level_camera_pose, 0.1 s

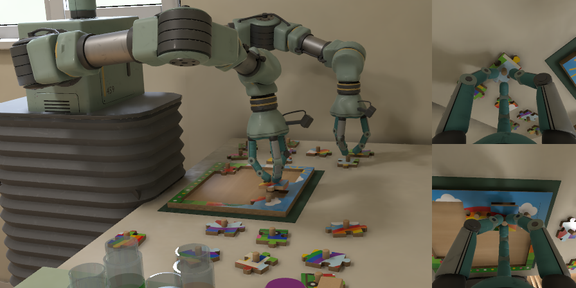R 110 384 1215, 10 99 -9, -74 1 -67, 7, tips 0 -10 146, 10 6 146, -11 6 146. L 333 398 1466, 0 100 0, -59 0 -81, 22, tips 0 19 146, 16 -10 147, -16 -9 146. Base. Camera 439, -1 24 97, 100 5 0
R528596554510599491426501433007t500500500i500500500m500500500 L583599616500600500441500419022t500500500i500500500m500500500 B500500500

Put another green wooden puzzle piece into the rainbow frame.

R528596554509599492426501433000t500508497i490494495m510495495 L583600616500600500441500419022m500501500
